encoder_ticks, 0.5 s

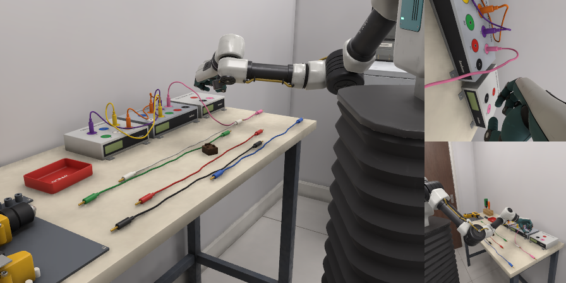R joints 7 43 89 -8 -70 11, 430 -625 92, -23 -66 -72, 94 -33 1, 10, tips 18 29 107, 18 65 108, 6 43 74, -10 40 66, -21 39 59. Torso joints 362. Base. Camera 348 714 390, 6 -94 -33, -100 -6 -1
2131,2532,3059,1959,1256,2171,10,18,29,107,18,65,108,6,43,74,-10,40,66,-21,39,59,362,0,0,2048

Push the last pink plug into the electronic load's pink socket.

2134,2530,3055,1957,1258,2169,10,17,29,107,18,64,108,6,43,74,-10,40,66,-22,39,59,362,-2,-1,1943
